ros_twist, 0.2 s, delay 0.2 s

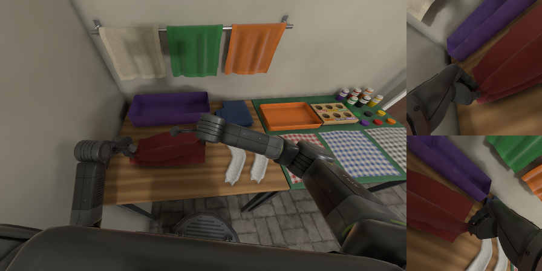R 423 43 928, 0 0 -100, 99 15 0, 0, tips 16 38 125, 22 53 126, 4 51 126, -13 47 122, -28 49 109. L 371 361 853, 0 0 -100, -99 -16 0, 0, tips 15 -35 125, 21 -50 126, 3 -49 125, -13 -47 122, -28 -49 110. Base. Head 5 52. Camera 72 8 1420, 60 5 -80, 9 -100 0

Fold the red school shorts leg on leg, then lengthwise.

right_twist: {linear: {x: 0.076, y: 0.008, z: -0.064}, angular: {x: 0.00, y: 0.00, z: 0.00}}
right_gripper: {position: 0.000}
right_thumb: {thumb_x: 0.000, thumb_y: 0.000, thumb_z: 0.000}
right_index: {index_x: 0.000, index_y: 0.000, index_z: 0.000}
right_middle: {middle_x: 0.000, middle_y: 0.000, middle_z: 0.000}
right_ring: {ring_x: 0.000, ring_y: 0.000, ring_z: 0.000}
right_little: {little_x: 0.000, little_y: 0.000, little_z: 0.000}
left_twist: {linear: {x: 0.034, y: 0.004, z: -0.021}, angular: {x: 0.00, y: 0.00, z: 0.00}}
left_gripper: {position: 0.000}
left_thumb: {thumb_x: 0.000, thumb_y: 0.000, thumb_z: 0.000}
left_index: {index_x: 0.000, index_y: 0.000, index_z: 0.000}
left_middle: {middle_x: 0.000, middle_y: 0.000, middle_z: 0.000}
left_ring: {ring_x: 0.000, ring_y: 0.000, ring_z: 0.000}
left_little: {little_x: 0.000, little_y: 0.000, little_z: 0.000}
cmd_vel: {linear: {x: 0.000, y: 0.000}, angular: {z: 0.00}}
head: {pan: 0.00, tilt: 0.00}
